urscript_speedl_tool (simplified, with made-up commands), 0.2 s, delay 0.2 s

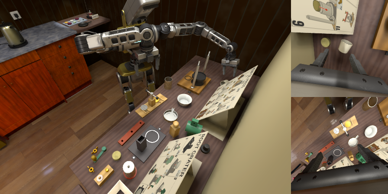R -7 482 671, 0 100 0, 91 0 42, 110. L 633 729 935, 18 96 -23, -63 30 72, 67. Base. Camera 846, -3 72 70, 100 4 0

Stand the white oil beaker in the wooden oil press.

right: speedl(in_tool([0.000, 0.000, 0.000, 0.00, 0.00, 0.00]), a=5)
right: rq_move(0)
left: speedl(in_tool([0.006, 0.018, 0.058, -0.01, 0.00, 0.12]), a=5)
left: rq_move(100)
set_base([0.000, 0.000, 0.00])
